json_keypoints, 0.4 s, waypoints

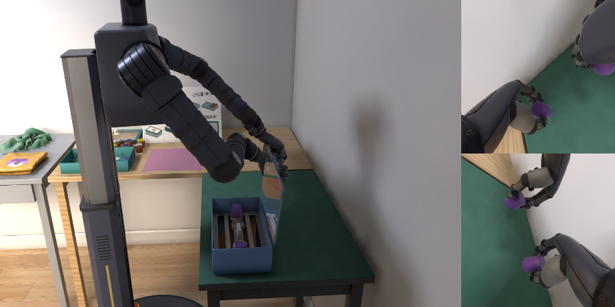R 506 57 100, 35 -32 -88, 87 46 17, 28, tips 15 24 124, 24 67 125, 7 67 125, -10 41 58, -21 40 53. L 536 219 94, 0 0 -100, -97 23 0, 28, tips 15 -25 124, 23 -68 125, 6 -67 125, -10 -40 59, -21 -40 53. Base. Camera 103 -1249 765, 16 91 -38, 98 -18 -1
{"right": {"points": [464.8, 95.7, 205.7, 485.7, 45.8, 95.9, 527.1, 68.0, 104.2], "thumb": [15.3, 24.0, 124.3], "index": [23.7, 66.6, 125.0], "middle": [6.8, 66.8, 125.2], "ring": [-9.9, 40.8, 57.6], "little": [-21.5, 40.4, 52.5]}, "left": {"points": [536.2, 218.3, 214.2, 513.0, 224.1, 94.3, 559.3, 213.2, 94.2], "thumb": [15.0, -24.9, 124.3], "index": [23.4, -67.8, 125.5], "middle": [6.4, -67.2, 125.4], "ring": [-9.8, -39.7, 58.8], "little": [-21.2, -39.6, 53.1]}, "base": [0.0, 0.0, 0.000]}

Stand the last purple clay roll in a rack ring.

{"right": {"points": [373.3, 69.9, 232.8, 396.9, 20.4, 124.8, 426.9, 33.6, 130.4], "thumb": [16.3, 39.9, 120.5], "index": [22.6, 59.8, 123.2], "middle": [6.4, 58.4, 122.5], "ring": [-9.9, 41.4, 56.9], "little": [-21.6, 41.7, 51.2]}, "left": {"points": [486.2, 167.5, 233.1, 470.6, 173.5, 113.1, 501.2, 161.6, 113.0], "thumb": [15.3, -36.0, 122.1], "index": [22.6, -63.0, 124.5], "middle": [6.3, -61.5, 123.5], "ring": [-9.7, -41.1, 56.7], "little": [-21.2, -40.6, 51.2]}}
